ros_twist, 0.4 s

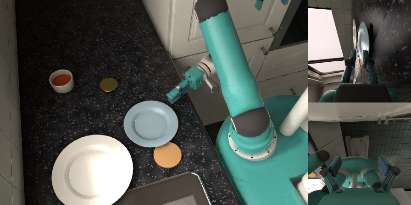R 430 -61 233, 0 0 -100, 0 -100 0, 96. L 272 359 53, -38 90 -22, 8 -20 -98, 19. Camera -282 608 859, 55 -18 -81, -30 -95 1

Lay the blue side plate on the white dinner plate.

right_twist: {linear: {x: 0.000, y: 0.000, z: 0.000}, angular: {x: 0.00, y: 0.00, z: 0.00}}
right_gripper: {position: 0.096}
left_twist: {linear: {x: -0.022, y: -0.023, z: -0.001}, angular: {x: 0.00, y: 0.00, z: 0.07}}
left_gripper: {position: 0.019}
